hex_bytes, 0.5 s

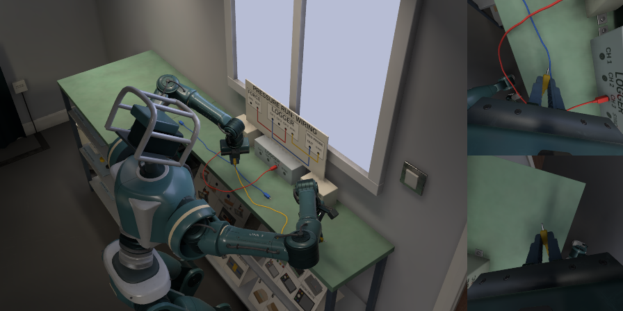R 242 1295 1123, 23 97 -13, -45 -1 -89, 12. L -41 1294 1537, -3 97 25, 99 0 10, 12. Base. Camera 1371, -2 64 77, 100 3 0

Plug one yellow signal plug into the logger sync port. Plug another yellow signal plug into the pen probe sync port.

5CF55A76792780F3B9FFF630A6D7896DE807C46FFF800800800
